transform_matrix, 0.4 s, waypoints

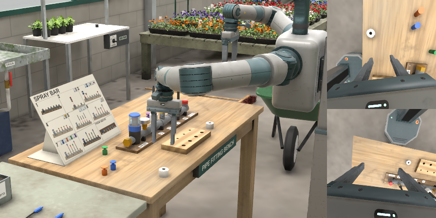R 440 -281 268, 0 0 -100, 0 100 0, 128. L 470 408 99, -1 8 -100, 98 18 1, 64. Base. Camera -354 2110 842, 41 -86 -31, -90 -44 0
right matrix: -1.000 0.000 -0.002 0.440 0.000 1.000 0.001 -0.281 0.002 0.001 -1.000 0.268; gripper: 0.128
left matrix: -0.175 0.984 -0.008 0.470 0.982 0.175 0.077 0.408 0.077 0.006 -0.997 0.099; gripper: 0.064
base: 0.000 0.000 0.000

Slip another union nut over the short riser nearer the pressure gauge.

right matrix: -1.000 0.000 -0.001 0.440 0.000 1.000 0.001 -0.281 0.001 0.001 -1.000 0.268
left matrix: -0.823 0.569 -0.006 0.420 0.569 0.823 0.005 0.501 0.008 0.000 -1.000 0.069
